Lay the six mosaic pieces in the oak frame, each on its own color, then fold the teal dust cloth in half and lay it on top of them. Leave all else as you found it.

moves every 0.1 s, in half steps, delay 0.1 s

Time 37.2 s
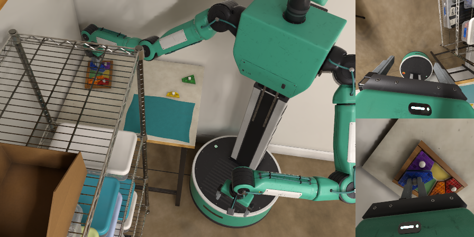C553 R406849598500600499578500437015e485774553 L567817381500600500418500557110e661772381

R502512502
R504510500
R504506500
hold
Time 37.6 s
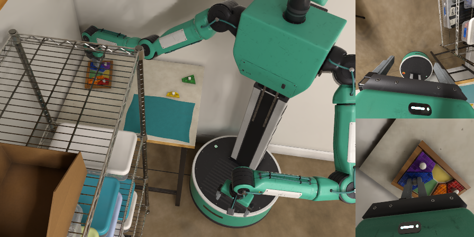C553 R406852599500600499578500437015e485774555 L567817381500600500418500557110e661772381

R502498500500500500511
hold
hold
hold
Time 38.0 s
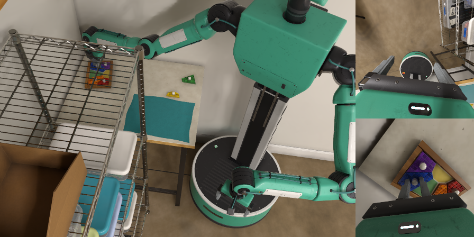C553 R406852599500600500578499437026e484773555 L567817381500600500418500557110e661772381

R504494500
R504482500
R506466498500502502500
R526446492500512502500
R554438479500526500503
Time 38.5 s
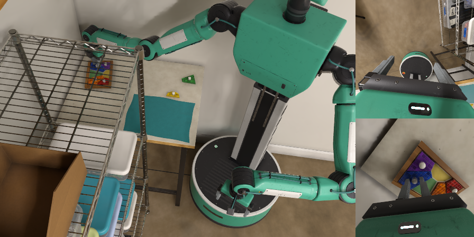C553 R406847598499600500577500436026e487777550 L567817381500600500418500557110e661772381

R587456465500542498500
R613482452500556498500
R627498448500564498500
R629500448500566498500
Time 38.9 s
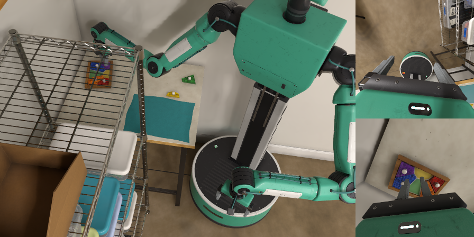C553 R424840590499600500553500415029e500791530 L567817381500600500418500557110e661772381

R629500448500566498500
R629502448500564498503
R629500448498564498500e564512397
R629500448498564498503e562502399
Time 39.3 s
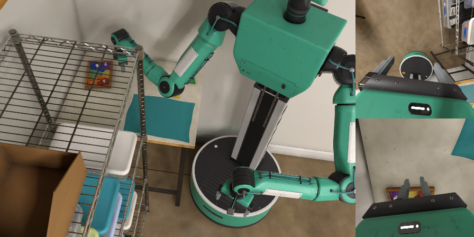C553 R450840580499600500510500400032e513796508 L567817381500600500418500557110e660772381

R629500448500566498500e558492397
R629500446500566496500e554482395
R627500448500564498500e552474401
R627500448500564498500e544462401
